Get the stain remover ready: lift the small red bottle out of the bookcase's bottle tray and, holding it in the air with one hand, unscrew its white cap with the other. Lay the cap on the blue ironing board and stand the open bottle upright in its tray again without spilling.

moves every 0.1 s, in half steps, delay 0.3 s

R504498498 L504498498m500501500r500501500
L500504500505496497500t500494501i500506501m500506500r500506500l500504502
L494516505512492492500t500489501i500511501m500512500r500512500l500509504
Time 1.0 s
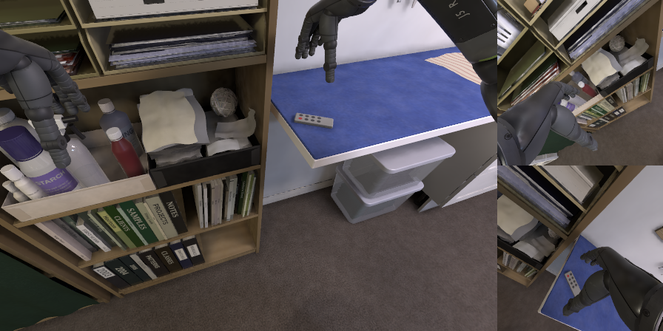C547 R537547370500600500469500595096t515488623i521606624m504606625r487607622l472604602e610541330 L445545314500600500531500405096t515512623i521394624m504394625r487393622l472396602e437546232

L486532512524484486500t500488501i500512501m500512500r500512500
L478550518536476477500t500487500i500512500m500512500r500512500
L475560522541470475500t500495501i500502500m500501500r500506500l501505503
L475562522543470474500t500482500i500509500m500505500r500505500l501507503
L476562523545470473500t500497500i500503500m500504500r500503500
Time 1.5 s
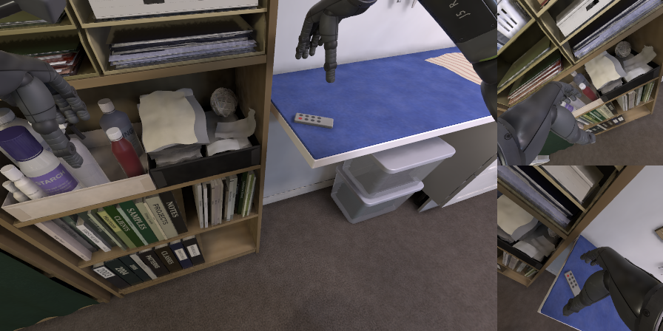C547 R537547370500600500469500595096t515488623i521606624m504606625r487607622l472604602e610541330 L442552317510598517542511410075t515498624i521409626m504408625r488408622l472404606e433555226

L476564523544470471500t500492500i500504500m500503500
L476564523542470472500t500505500i500499500m500502500
L477564525543468474500
L479564524543470474500t500505499
L480564523543470474500
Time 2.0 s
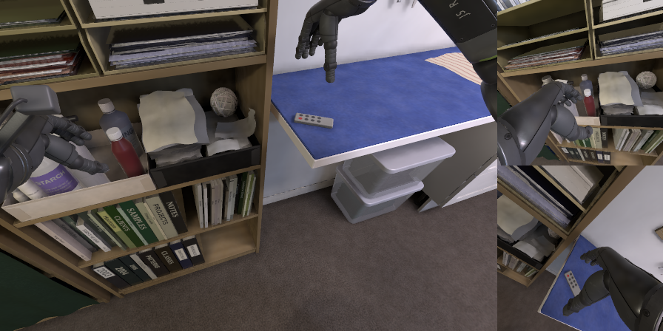C547 R537547370500600500469500595096t515488623i521606624m504606625r487607622l472604602e610541330 L435569325522580557570528434060t515488625i521414626m504412625r488413622l473411609e431572211

L480562523543472474500
L482558522541472475500
L480558523538472474500
L481558525539472476500
L484554526539474476500
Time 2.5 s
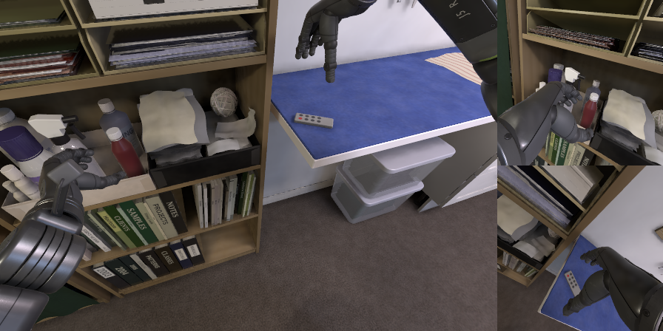C547 R537547370500600500469500595096t515488623i521606624m504606625r487607622l472604602e610541330 L428585333517548586590528466064t515493624i521414626m504413625r488413622l473411609e431578206

L494534519529482483500e496524540
L498514510516490492500e498532523
L496508502509494495500e502538513
L500506504509496495500e502540508
L500508504506494495500e503544510
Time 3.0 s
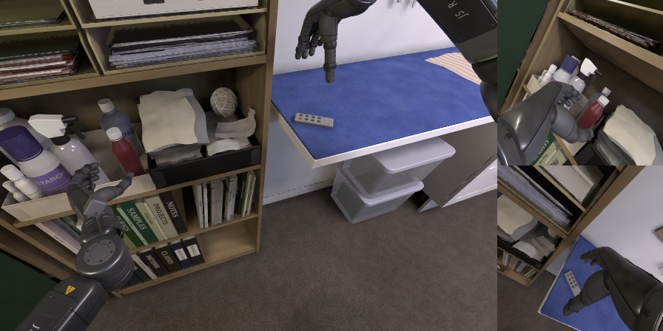C547 R537548370500600500469500595096t515488623i521606624m504606625r487607622l472604602e610541330 L425596339506521598598518490064t515493624i521414626m504413625r488413622l473411609e430583214

L497510504506494495500e505546509
L496510504507494496500e505542506
L495508503509494495500e506538508
L498508501509494495500e507538510
L500510504507494496500e508540512
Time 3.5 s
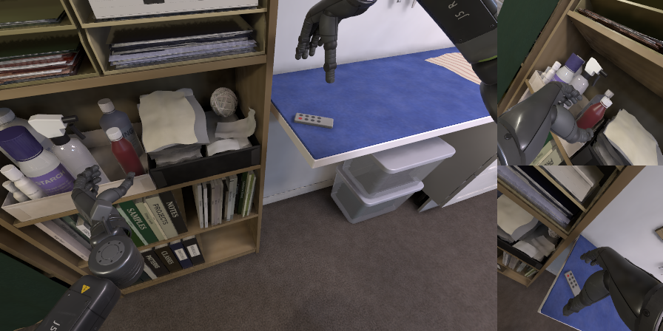C547 R537547370500600500469500595096t515488623i521606624m504606625r487607622l472604602e610541330 L423599340502514599599514496064t515493624i521414626m504413625r488413622l473411609e431593216

L498508505507494496500e508538512
L498510505509494495500e513546512
L497518508513492491500e522570518
L496520509515490490500e529578521
L496516506510492493500e522554516
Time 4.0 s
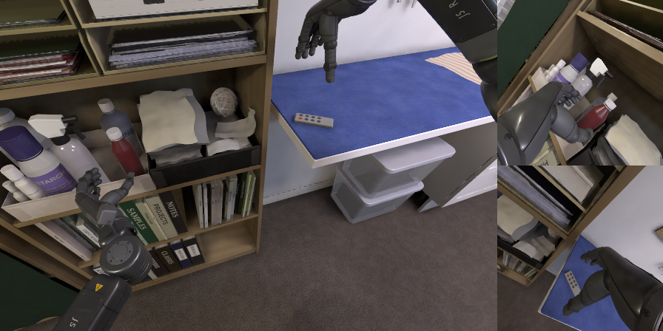C547 R537548370500600500469500595096t515488623i521606624m504606625r487607622l472604602e610541330 L422602342497507600599510502064t515493624i521414626m504413625r488413622l473411609e433604219

hold
hold
L503496496
L503496505
R502498499 L502496530501494502500e521542541
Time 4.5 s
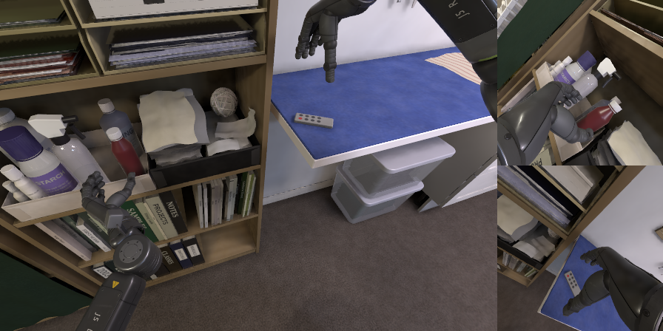C547 R537547370500600500469500595096t515488623i521606624m504606625r487607622l472604602e610541330 L421605343493500600600505507064t515493624i521414626m504413625r488413622l473411609e437614221

L500498558501490502500e542572575
L497500578500490500500e560580597
L492494587500490500500e571568610
L491494588500490500500e577554613
L491496583500492500500t500495500i500503500m500504500r500504500l500504500e567528605
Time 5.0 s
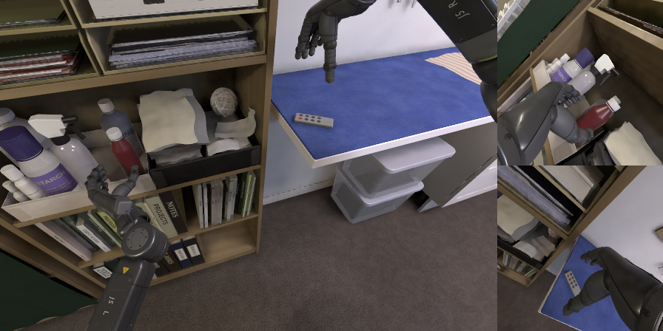C547 R537547370500600500469500595096t515488623i521606624m504606625r487607622l472604602e610541330 L420605354487500599599505512064t515493624i521414626m504413625r488413622l473411609e445626234

L492498569500494500500t500489500i500508500m500510500r500509500l500510500e543502581
L493496553501494502500t500487500i500511500m500512500r500512500l500512500e526488561
L495496534t500489500i500511500m500512500r500512500l500511500e515488539
L497496520t500499500i500501500m500501500r500506500l500504500
L499494507t500491499i500505499m500502499r500505500l500504500
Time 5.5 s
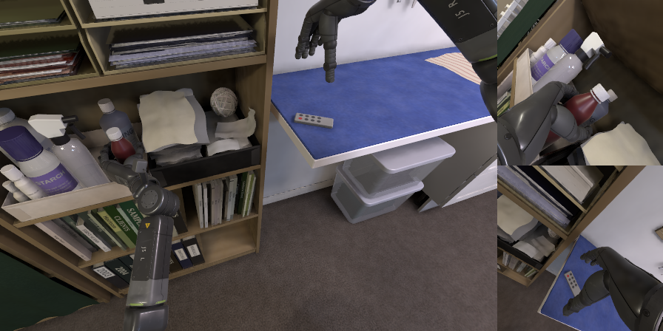C547 R537547370500600500469500595096t515488623i521606624m504606625r487607622l472604602e610541330 L416605374481500598598506519043t515482624i521423626m504424625r488424622l473423609e458631258

L503496501t500499500i500505500m500503500
Lt500497500m500505500
Lt500496500i500503500m500502500r500503500l500504500
Lt500501500r500501500l500501500
Lt500497500i500506500m500505500r500505500l500505500
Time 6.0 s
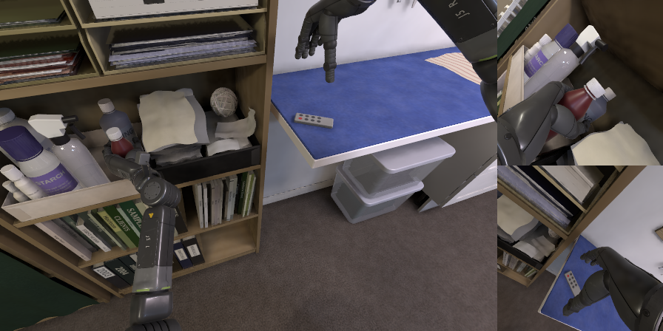C547 R537547370500600500469500595096t515488623i521606624m504606625r487607622l472604602e610541330 L416605376480500598598506519032t515477624i521430626m504429625r488430622l473428609e460630261

Lt500497500i500505500m500504500r500505500l500505500
Li500505500m500505500r500505500l500505500
Lt500502500i500501500m500505500r500505500l500499500
Lr500505500l500498500
Lt500501500m500505500r500505500
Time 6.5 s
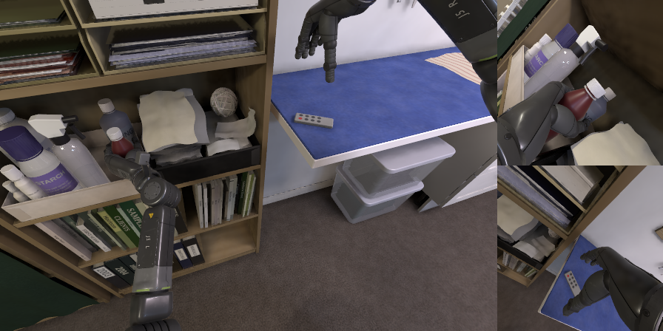C547 R537547370500600500469500595096t515488623i521606624m504606625r487607622l472604602e610541330 L416605376481500598598506519023t515473624i521436626m504434625r488436622l473434609e460630261

Lm500505500r500505500
Lm500505500r500505500
Lm500505500r500505500
Lm500505500r500505500
Lm500505500
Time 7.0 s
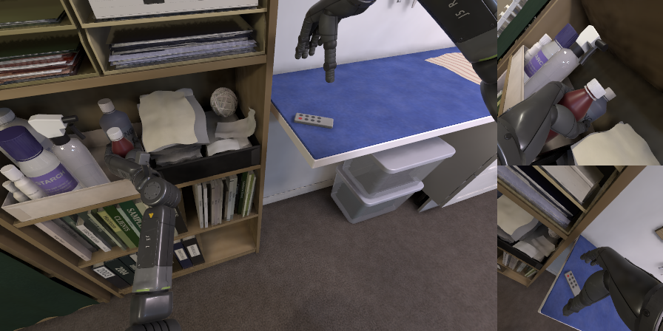C547 R537547370500600500469500595096t515488623i521606624m504606625r487607622l472604602e610541330 L416605376480500598598506519022t515476624i521436626m504442625r488444622l472432609e460630261

Lt500494499i500503499m500501499r500499500
Lt501483496i500510497m500502498l500501500
Lt502473491i499515495m500504497l500502500
Lt503473490i499515495m500505497
Lt502478492l501503499
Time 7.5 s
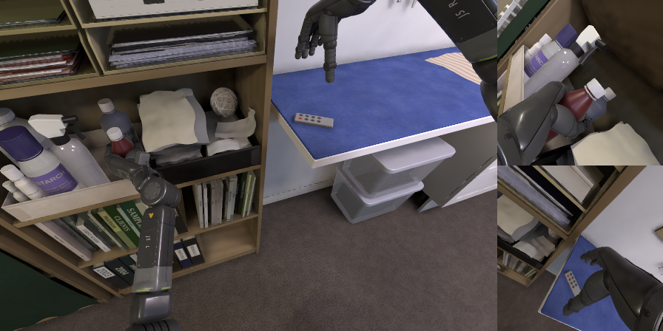C547 R537547370500600500469500595096t515488623i521606624m504606625r487607622l472604602e610541330 L416605376481500598598506519013t515471623i521439625m504447624r488447622l472432609e460630261

Lt501481494i500511497l501504499
hold
Ll500502500
hold
hold
